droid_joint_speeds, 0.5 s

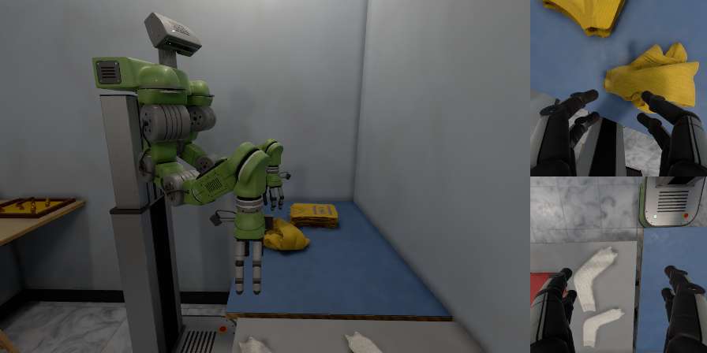R joints 42 -31 93 55 107 163 -26, 353 -444 199, 0 0 -100, 0 100 0, 126, tips 18 -74 147, 18 74 147, -18 74 147, -18 -74 147. L joints -9 -46 91 66 123 144 -113, 401 144 147, 0 -1 -100, 42 -91 1, 60, tips 18 39 147, 18 -37 147, -18 -37 147, -18 37 147. Torso joints 725. Base. Camera 408 -1009 563, -3 97 -24, 100 3 -1

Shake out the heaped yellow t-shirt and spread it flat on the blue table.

[0.00, 0.00, 0.00, 0.00, 0.00, 0.00, 0.00, 0.00, 0.000, 0.000, 0.000, 0.000, 0.000, 0.000, 0.000, 0.000, 0.000, 0.000, 0.000, 0.000, 0.12, 0.01, -0.42, 0.23, 0.25, -0.35, 0.27, 0.57, 0.000, -0.009, -0.002, 0.000, 0.005, -0.001, 0.000, 0.005, -0.001, 0.000, -0.005, -0.001, 0.000, 0.000, 0.000, 0.000]
